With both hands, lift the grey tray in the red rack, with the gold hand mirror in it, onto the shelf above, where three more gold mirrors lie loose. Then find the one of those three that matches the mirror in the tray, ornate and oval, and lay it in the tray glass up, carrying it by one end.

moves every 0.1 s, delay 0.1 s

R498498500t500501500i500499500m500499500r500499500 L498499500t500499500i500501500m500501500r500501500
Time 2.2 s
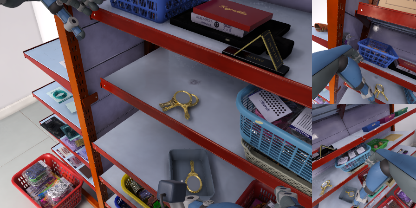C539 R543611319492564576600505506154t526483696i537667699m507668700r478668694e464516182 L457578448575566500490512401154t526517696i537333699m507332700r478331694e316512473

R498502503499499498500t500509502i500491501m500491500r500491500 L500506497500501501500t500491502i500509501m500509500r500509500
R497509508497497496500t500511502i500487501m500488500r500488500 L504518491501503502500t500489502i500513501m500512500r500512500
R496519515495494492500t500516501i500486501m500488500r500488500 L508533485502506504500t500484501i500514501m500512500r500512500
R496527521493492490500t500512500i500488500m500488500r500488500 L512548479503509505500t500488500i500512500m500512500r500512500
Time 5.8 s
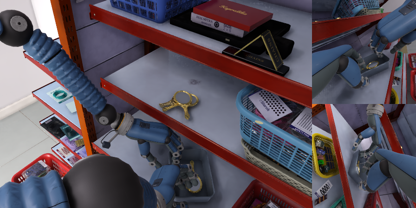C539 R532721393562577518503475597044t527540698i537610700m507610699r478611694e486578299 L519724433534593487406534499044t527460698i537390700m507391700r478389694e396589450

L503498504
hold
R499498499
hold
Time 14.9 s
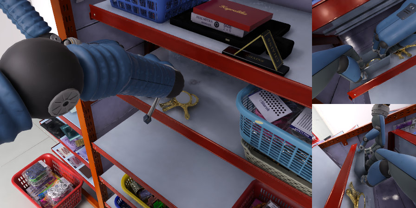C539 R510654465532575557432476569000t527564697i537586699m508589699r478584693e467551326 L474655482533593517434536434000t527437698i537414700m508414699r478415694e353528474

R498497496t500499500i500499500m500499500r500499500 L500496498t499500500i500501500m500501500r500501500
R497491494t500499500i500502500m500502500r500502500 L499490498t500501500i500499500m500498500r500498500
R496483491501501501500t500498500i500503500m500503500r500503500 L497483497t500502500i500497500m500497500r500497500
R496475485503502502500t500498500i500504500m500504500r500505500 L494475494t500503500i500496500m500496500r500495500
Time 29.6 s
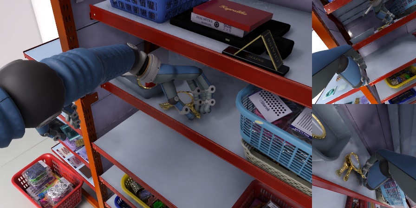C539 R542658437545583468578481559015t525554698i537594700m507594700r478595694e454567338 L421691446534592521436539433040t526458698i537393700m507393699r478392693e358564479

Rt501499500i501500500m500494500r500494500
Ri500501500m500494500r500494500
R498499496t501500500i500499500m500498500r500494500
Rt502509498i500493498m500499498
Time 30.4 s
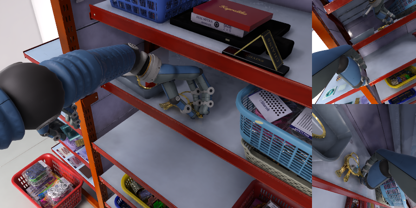C539 R542658437545583467578481560004t525559697i537590699m507589700r478585694e454567338 L421691446534592521436539433040t526458698i537393700m507393699r478392693e358564479

R496483494501500500500i500490497
R496480493502499500500
R497482493503499500500t503515496i499487496m501493497
R497486493503499500500t503518494i499486494
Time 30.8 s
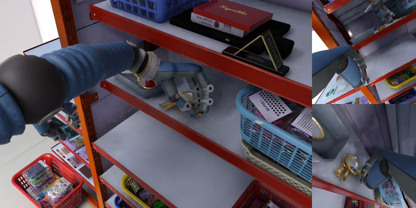C539 R541654436546583469578480560005t526559697i537590700m507588699r478584694e457560336 L421691446534592520436539433040t526458698i537393700m507393699r478392693e358564479

R498491495t503521493i499485494m501492496
Rt502516495i500488496m500493497
Rt502513496i500490496m500494497
hold
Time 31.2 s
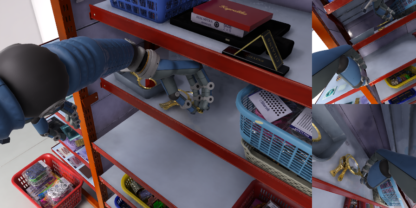C539 R541652436546584471577478560004t525559697i537590700m507588700r478584694e459557334 L421691446534592521436539433040t526458698i537393700m507393699r478392693e358564479

Ri499489496
hold
hold
R498494497504499499500
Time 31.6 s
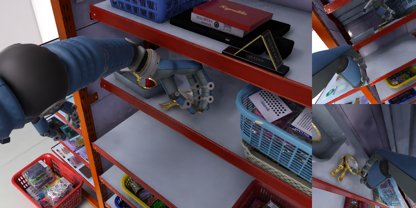C539 R541652436546584471577479560004t525559697i537590700m507588700r478584694e459557334 L421691446534592521436539433040t526458698i537393700m507393699r478392693e358564479

R497490498508498497500
R493485501514497495500
R488482505517496494500
R480480512520495493500t503516495i499488495m501493496
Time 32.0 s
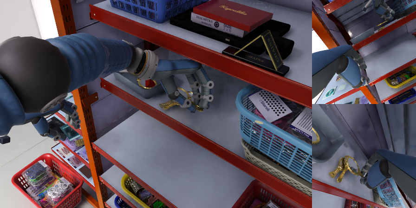C539 R540649437550584480575470559004t525559697i537590700m507588700r478584694e462549331 L421691446534592520436539433040t526458698i537393700m507393699r478392693e358564479

R473480519521494492500t503518494i499486495m501492496e504495496
R465481530521494492500t503520493i499485494e501509500
R458482539520494492500e499525506
R454484547517494492500e491537516
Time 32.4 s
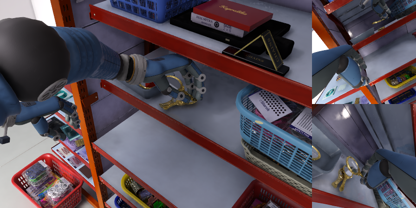C539 R533643445558581503567450555004t525559697i537589700m507589700r478584694e463546329 L421691446534592520436539433040t526458698i537393700m507393699r478392693e358564479

R452486552514494493500e486545521
R452490555509493493500e481553524
R454494556504492494500e478558524
R459501554497489494500e473557525
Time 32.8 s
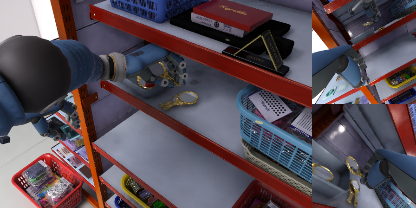C539 R518639463563575517559438552004t525559697i537589699m507589700r478584694e459558334 L421691446534592520436539433040t526458698i537393700m507393699r478392693e358563479

R465508550491486495500e472552522
R475513540487483495500e478543516
R484516530485482496500
R493518518484481496500
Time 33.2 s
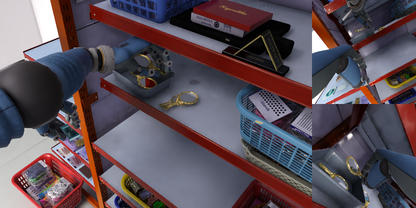C539 R508642479565574517549442566004t525559697i537589699m507589700r478584694e452570340 L421691446534592521436539433040t526458698i537393700m507393699r478392693e358564478

R497518511484481496500
R501517504484481497500
R503515500485483497500
R504513498487485498500
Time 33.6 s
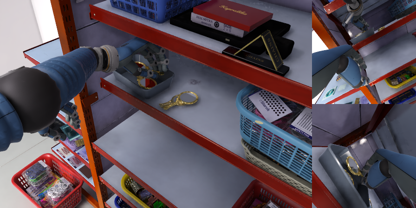C539 R507649483565575515530457585004t525559697i537589699m507589700r478584694e452571339 L421691446534592521436539433040t526458698i537393700m507393699r478392693e358564478

R504511497489487498500
R503510496492490499500
R503510495494492499500
R501510495496495500500
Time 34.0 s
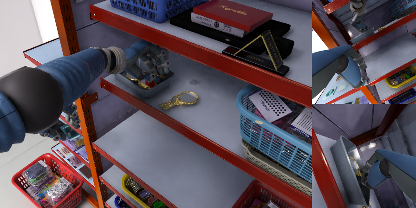C539 R508653483564575515518466592004t525559697i537589699m507589700r478584694e454570338 L421691446534592521436539433040t526458698i537393700m507393699r478392693e358564478

R500510496
hold
hold
R499499496t504517495i499487495
